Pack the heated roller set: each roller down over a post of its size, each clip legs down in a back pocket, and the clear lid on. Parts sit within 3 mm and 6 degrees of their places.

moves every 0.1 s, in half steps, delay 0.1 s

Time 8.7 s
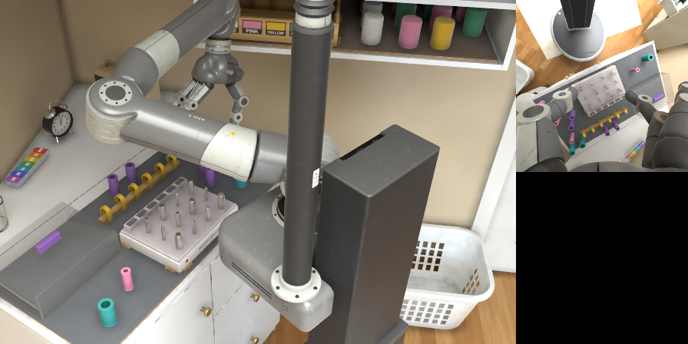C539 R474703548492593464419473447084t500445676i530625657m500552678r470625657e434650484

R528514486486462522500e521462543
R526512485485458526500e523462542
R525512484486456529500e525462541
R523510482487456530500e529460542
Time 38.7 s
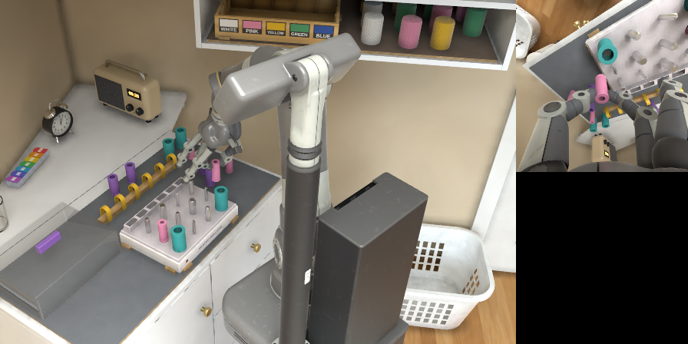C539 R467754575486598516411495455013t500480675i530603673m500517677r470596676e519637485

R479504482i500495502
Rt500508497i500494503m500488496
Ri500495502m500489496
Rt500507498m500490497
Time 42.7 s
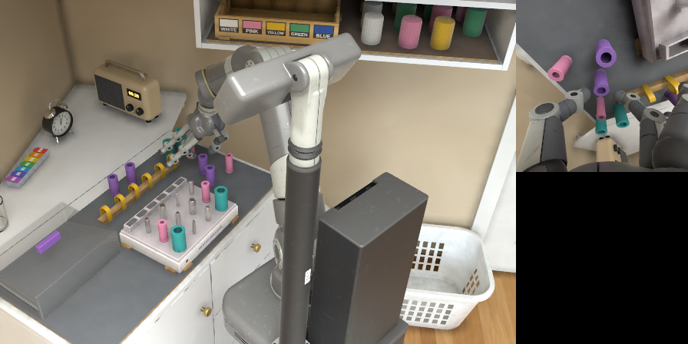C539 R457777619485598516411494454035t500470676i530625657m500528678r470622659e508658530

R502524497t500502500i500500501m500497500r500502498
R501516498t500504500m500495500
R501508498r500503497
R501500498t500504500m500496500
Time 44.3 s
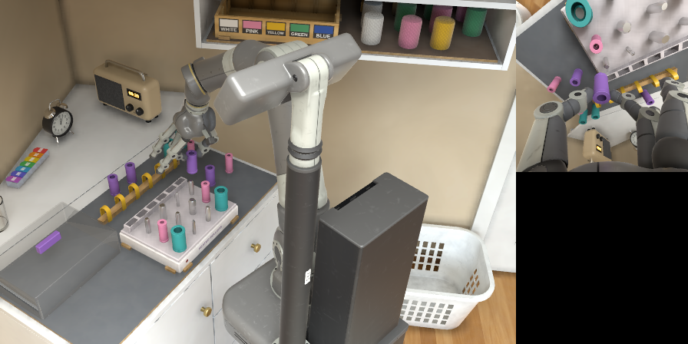C539 R452752583485597517411494454024t500474675i530604672m500522677r470601674e514640497

R498516476
hold
hold
hold
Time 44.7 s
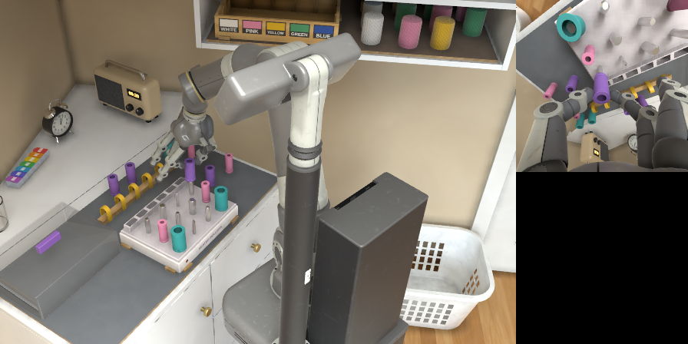C539 R451755579485598516411494454024t500474675i530600675m500522677r470596676e514639495

hold
hold
R501508498500500497500
R500518500499500494500
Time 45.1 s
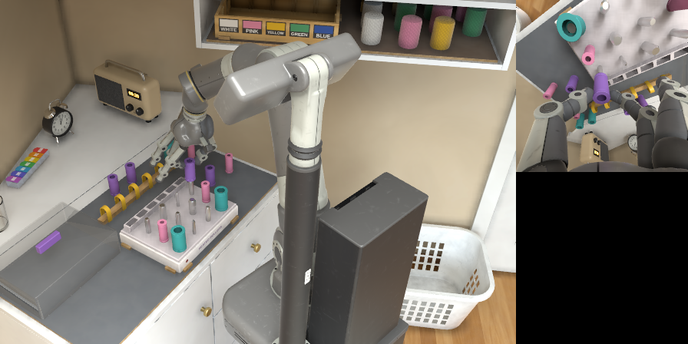C539 R452755579486598516411495454024t500474675i530600675m500522677r470596676e514639495

R498532499
R501544498501500498500
R502550497
R502546497t500508498m500489497r500499500
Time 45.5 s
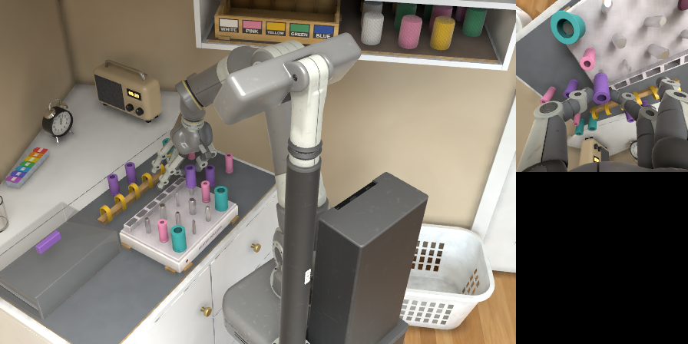C539 R451763579488598516411497455024t500474675i530600675m500522677r470596676e512640499

R501534498t500503499m500496499
R501520498t500499500m500501500r500501500
R502510497t500497500m500502500r500501500
Rt500496500m500503500
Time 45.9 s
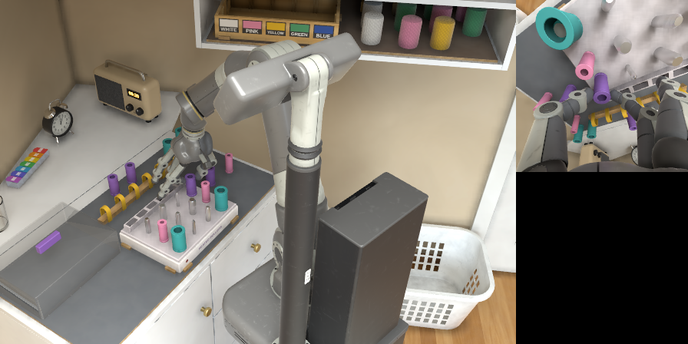C539 R451769579488598516411497455027t500473676i530600675m500524678r470596676e510642502

Rt500496500m500503500
R501496498i500503498m500503500r500503498
R501480498i500514491m500503500r500516491
R505462504500502500500i500515490r500519489
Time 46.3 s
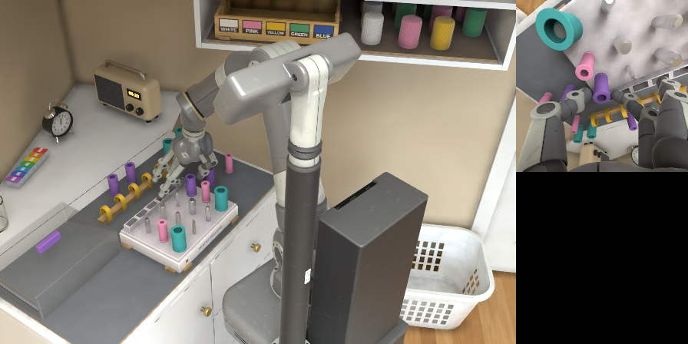C539 R451767579488598516411497454035t500469676i530604672m500527678r470601674e510642501

R521456526500506500500i500516489m500502500r500518488
R538462553500514500500i500514489m500499500r500516488
R553482579499526502500t500501500i500510492m500499500
R562506594500538503500
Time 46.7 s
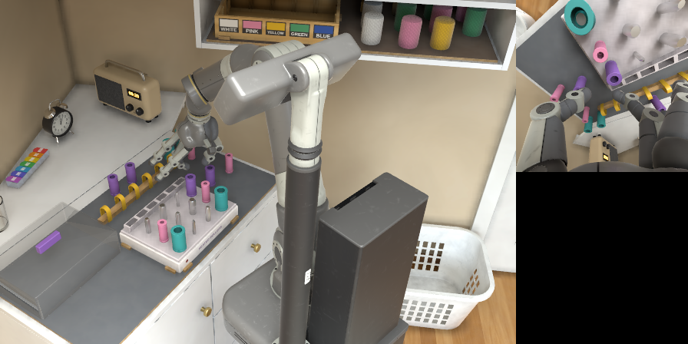C539 R457760588489598517408496462036t500469676i530621660m500528678r470621660e512641501

R566524599500542503500
R565532596500542503500
R561540588503538502500
R554546575504532501500
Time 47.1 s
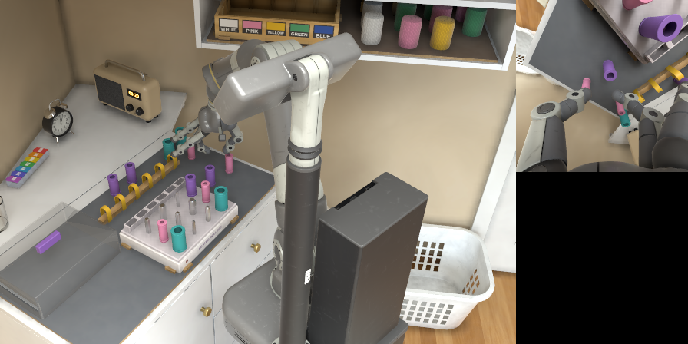C539 R472766612493598519400494496035t500470676i530625657m500528678r470624657e511648516

R538544553503520500500
R522538531502508501500
R510524513
R504508501503500500500
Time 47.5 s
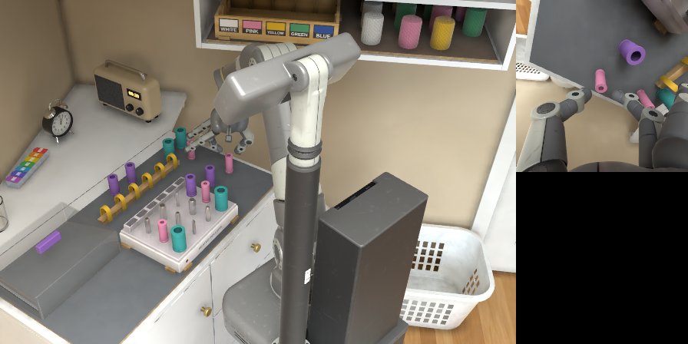C539 R478774621495598520400494505034t500470676i530625657m500528678r470624657e510653524

hold
hold
R500510500
R499518502t500504500m500496500
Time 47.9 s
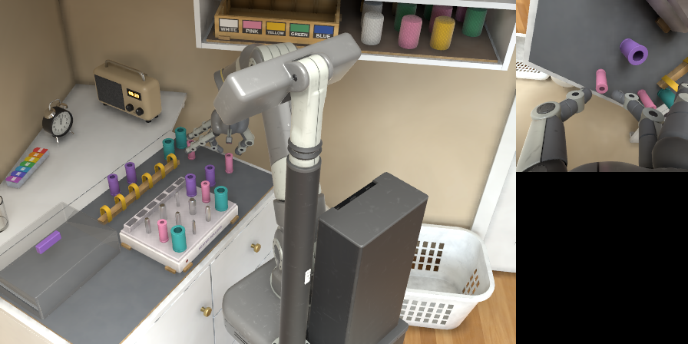C539 R478775620495598521400494505034t500470676i530625657m500528678r470624657e510653524

R499526502t500507500m500494500
R500528500t500503500i500498501m500495499r500499500
R502522497t500502500i500500499m500498500r500500499
R501514496t500504500i500501499m500496500
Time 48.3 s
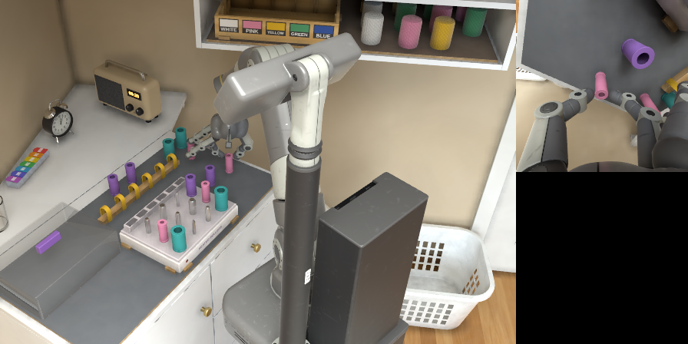C539 R478780621495598521400494505025t500474676i530623658m500523677r470621660e509655527

R500508497
R501500498t500504500m500496500
R501486498t500502499i500498502m500495498r500504496
R501468496t500506498i500493506m500489496r500501499
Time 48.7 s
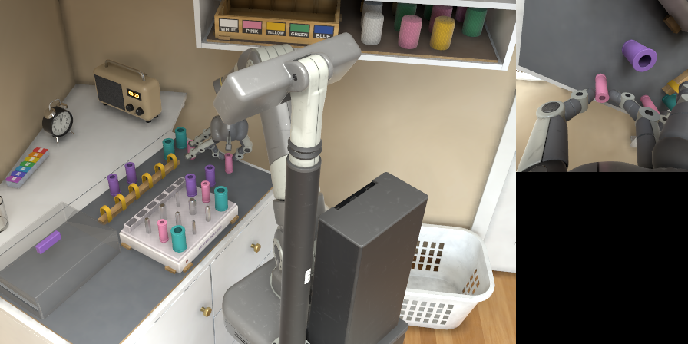C539 R477780621495598521400494505021t500476676i530625657m500521678r470619662e509655527

R495444486t500509496i500493506m500484493r500497502
R485426474i500492506m500485494r500495504
R471418451t500511497i500492506m500485495r500495504
R459420432t500510497i500492506r500497502
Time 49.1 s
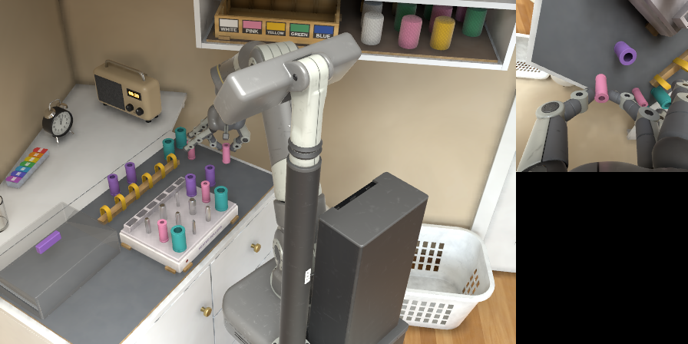C539 R474764615495598522400494505019t500477675i530615664m500520677r470611668e510648516

R451430419i500492505r500498502
R445442409i500492505r500498501
R440454403i500492505r500498501
R438466399i500492505
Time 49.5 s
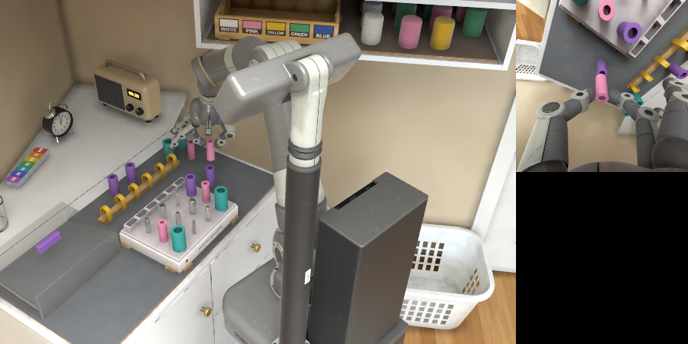C539 R462751596495597522400494505019t500477675i530606671m500520678r470606672e511641500

R438478396i500492504
R437488398
R442504404i500495502
R449520417
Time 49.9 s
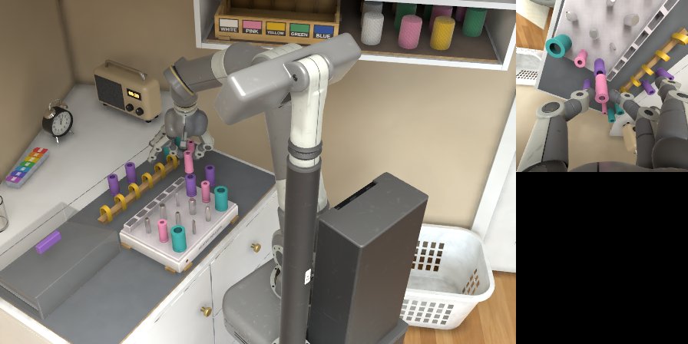C539 R448748574495597522400494505019t500477675i530597675m500520678r470603674e512638488

R467534443
R483538470
R495524486
R499508494
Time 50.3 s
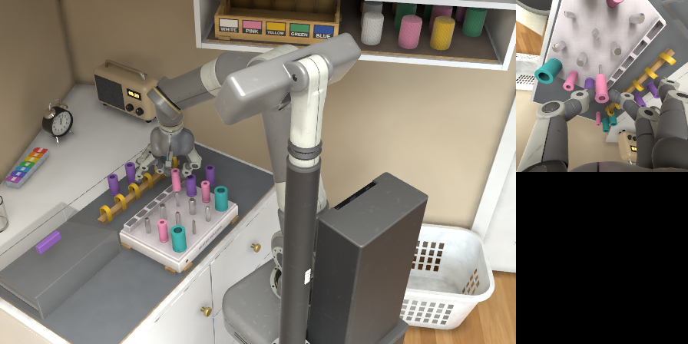C539 R443754566496598521400494505019t500477675i530596676m500520678r470603674e510638488

hold
hold
R502508497
R502518497
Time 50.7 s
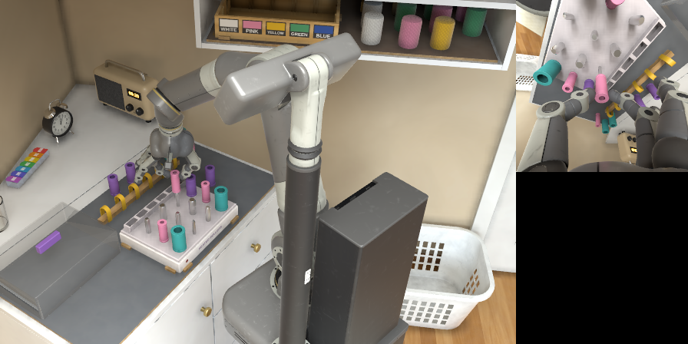C539 R442755566495598521400494505019t500477675i530596676m500520678r470603674e510638488

R502532497
R501544498
R501550498
R501546498t500507497i500499501m500488496r500504498
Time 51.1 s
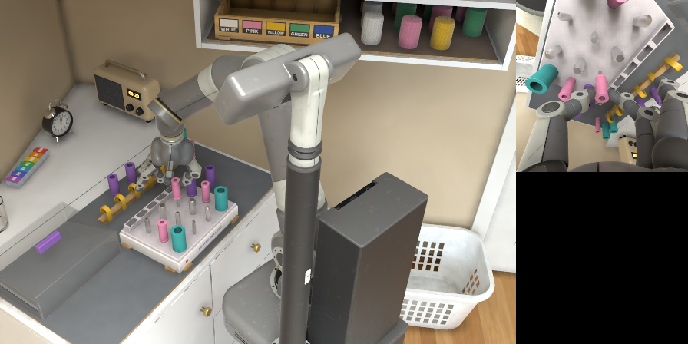C539 R442764566496598521400494505019t500477675i530596676m500520678r470603674e506640492

R504534498t500502499i500499500m500496499r500502499
R504520498t500499500i500500499m500501500r500499500
R502510497t500498500i500501500m500502500r500498501
Rt500497500i500501500m500503500
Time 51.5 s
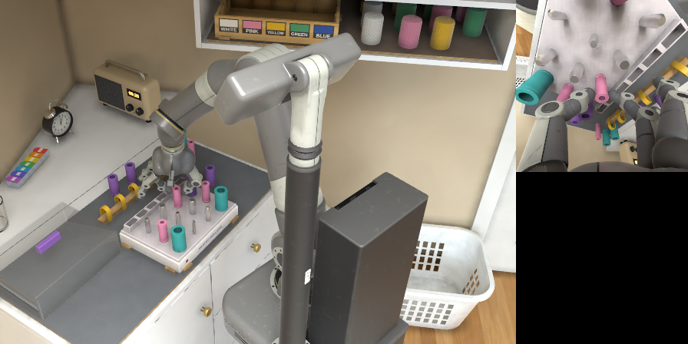C539 R442769565495598521400494505023t500476676i530596675m500522678r470602674e505641494

Rt500496500m500503500r500497502
R503498500i500503498m500503500r500501500
R503482500i500516491r500512492
R500464503i500520489m500502500r500511493
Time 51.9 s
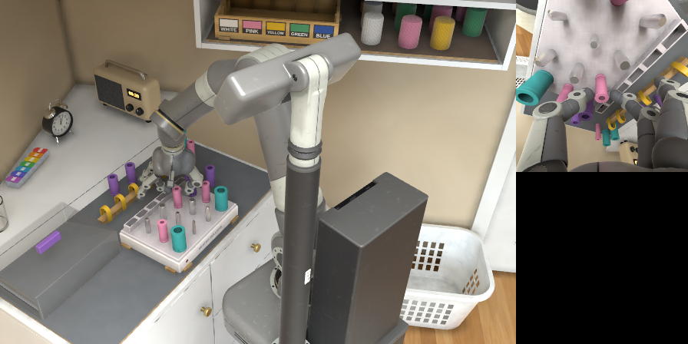C539 R443768566495598521400494505029t500472676i530601673m500525678r470604673e505640494

R496456529i500519488r500515489
R490460560t500496500i500513490m500505500r500509493
R485480591t500492500i500505495m500509500r500507494
R481496608t500492500i500505496r500508493
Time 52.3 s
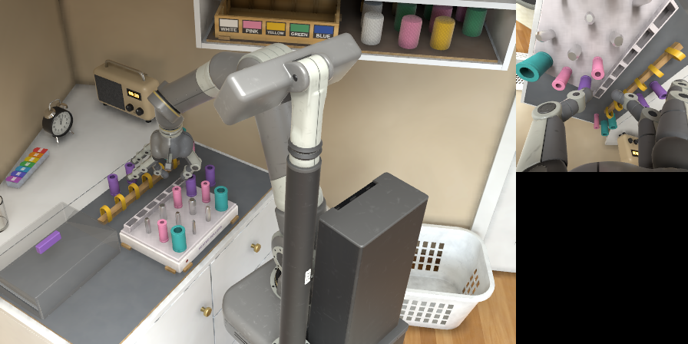C539 R440759578495598521400494505037t500469676i530619662m500530678r470618663e504642498

R478506616i500503497
R478512616
R480518614i500505496
R480522614i500509492
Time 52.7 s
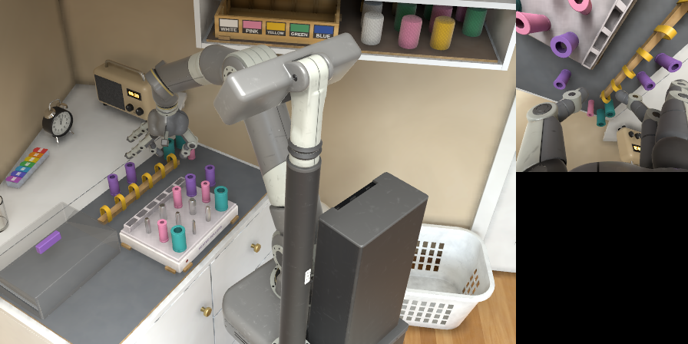C539 R436761601496598520400495505048t500464676i530618663m500535678r470624658e498649512

R480524614i500508493
R479528612i500504496
R482534601i500501499
R484536588i500501499
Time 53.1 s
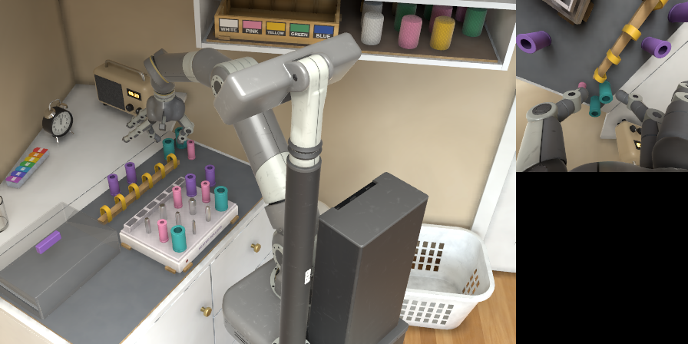C539 R430768629496598520400495505048t500463676i530623659m500535678r470624657e488670534

R489534564i500503497
R494532538i500503497
R498520516
hold
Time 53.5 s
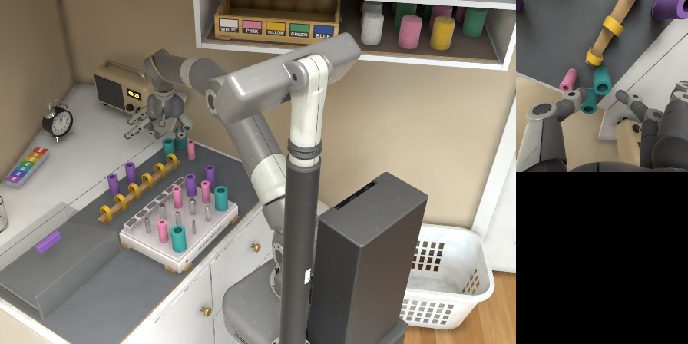C539 R428774639496598520400495505048t500463676i530623659m500535678r470624657e485682542

hold
hold
R500510497
R498518496t500504500i500502498m500496500
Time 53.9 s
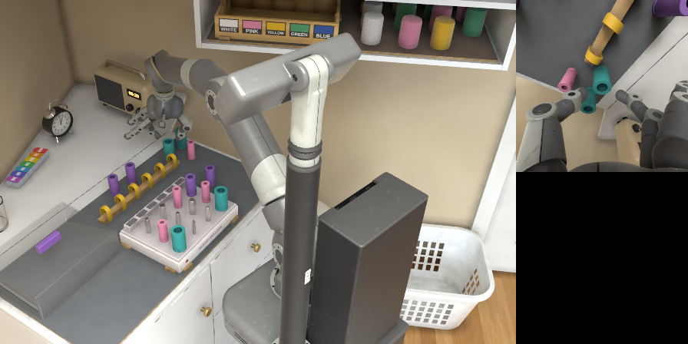C539 R428774640495598521400494505048t500463676i530623659m500535678r470624657e485681542

R498526496t500507500m500494500
R501528496t500503500i500501499m500495499r500499501
R502524497t500502500i500503497m500497500r500501499
R502516497t500504500i500503497m500495500
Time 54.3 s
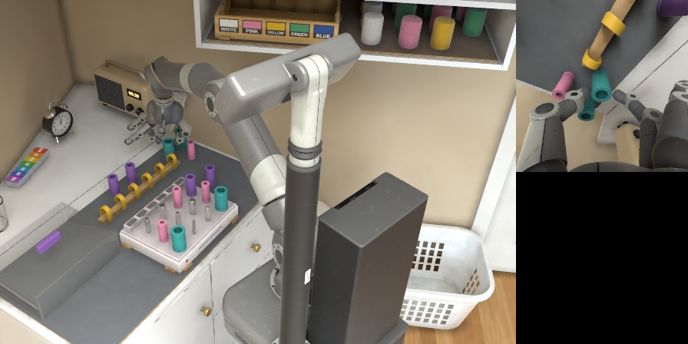C539 R427779640495598521400494505038t500468676i530621660m500530678r470624658e484683543

R502508497r500501499
R502500497t500501500m500496500
R502484497t500503499i500503497m500495498r500498502
R503466492t500507498i500499501m500489496r500493506
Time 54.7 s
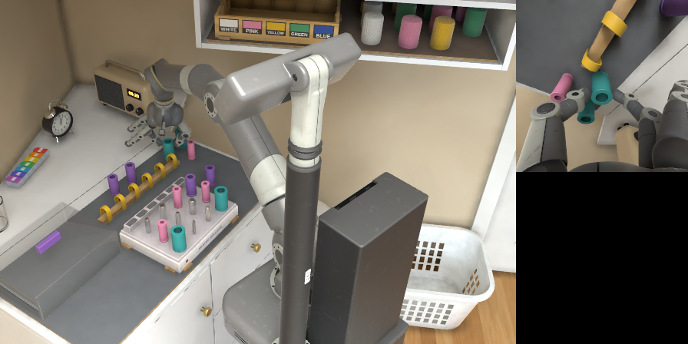C539 R427780640495598521400494505034t500469676i530621661m500527678r470625657e484683543

R508442479500498500500t500510497i500495504m500485495r500493506
R515426459500496500500t500510497i500493506r500492506
R523422435500492500500t500511497i500492506m500485496r500492506
R531426416500488500500i500493505r500492506
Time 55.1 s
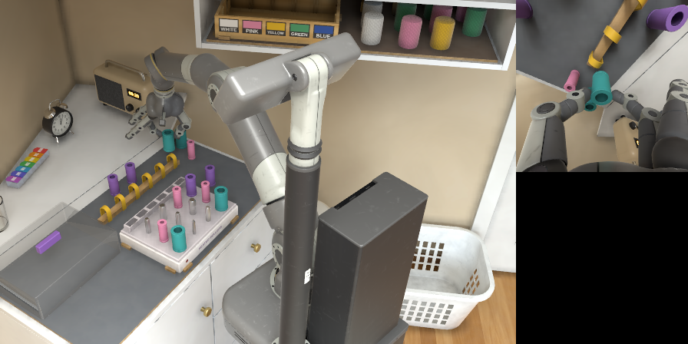C539 R430765631494598521400494502032t500470675i530613666m500526677r470615665e489670535

R534436401500486500500i500495503r500492505
R537446390498486499500r500492505
R539456384498484499500i500501499r500492505
R540464383497484500500r500492505
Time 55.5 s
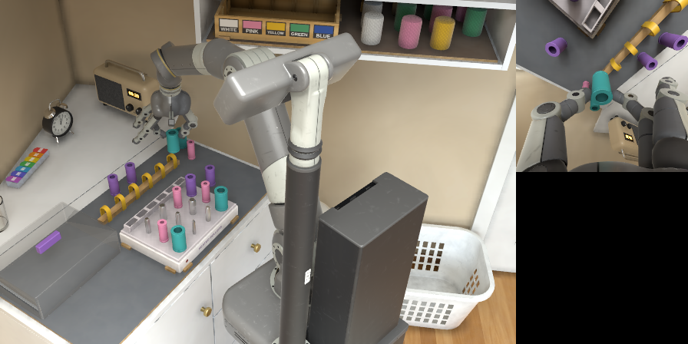C539 R438753608492597522401494490032t500470675i530603673m500526678r470605671e500650516

R541474381496484499500r500492504
R541480378497484498500
R539488377498484499500
R541494378498484499500r500496501
